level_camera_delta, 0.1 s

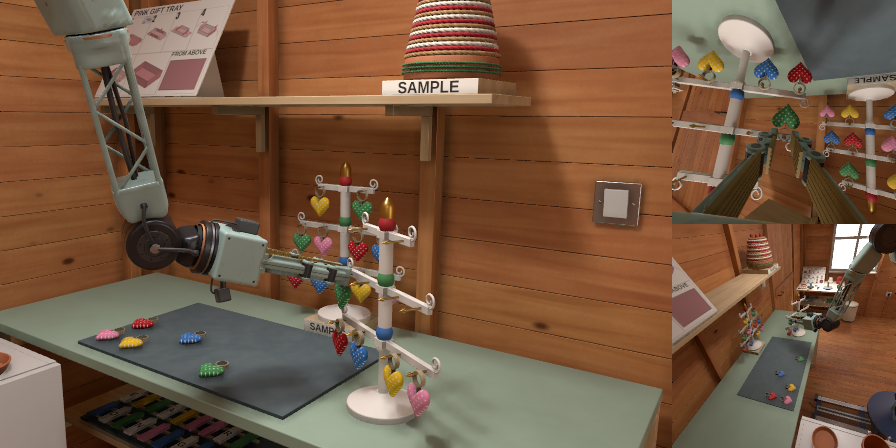R -2 285 1106, 86 27 42, -44 -1 90, 26. Base. Camera 510, 0 17 99, 100 -1 0

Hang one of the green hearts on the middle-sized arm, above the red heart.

R503504502501500500485 B500500500
